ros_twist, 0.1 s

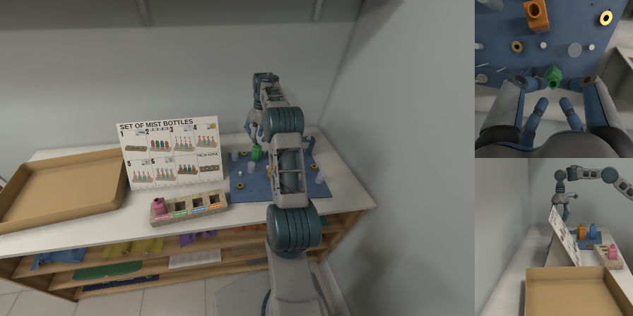R 717 -76 154, -1 1 -100, 60 80 0, 38, tips 0 -29 157, 29 0 157, 0 29 158, -29 0 158. Base. Camera 21 148 720, 70 -13 -70, -18 -98 0

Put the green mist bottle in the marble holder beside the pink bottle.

twist: {linear: {x: 0.001, y: -0.001, z: -0.010}, angular: {x: 0.00, y: 0.00, z: 0.00}}
gripper: {position: 0.038}
thumb: {thumb_x: 0.000, thumb_y: 0.000, thumb_z: 0.000}
index: {index_x: 0.000, index_y: 0.000, index_z: 0.000}
middle: {middle_x: 0.000, middle_y: 0.000, middle_z: 0.000}
ring: {ring_x: 0.000, ring_y: 0.000, ring_z: 0.000}
cmd_vel: {linear: {x: 0.000, y: 0.000}, angular: {z: 0.00}}
